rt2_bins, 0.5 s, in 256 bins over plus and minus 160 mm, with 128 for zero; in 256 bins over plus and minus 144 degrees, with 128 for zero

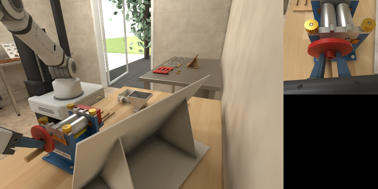R 366 -376 956, 8 71 -70, 100 -2 10, 22. Base. Camera 786 -554 1245, -39 83 -39, 91 41 -2

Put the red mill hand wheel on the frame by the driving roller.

0 128 140 128 128 128 128 255 128 128 128
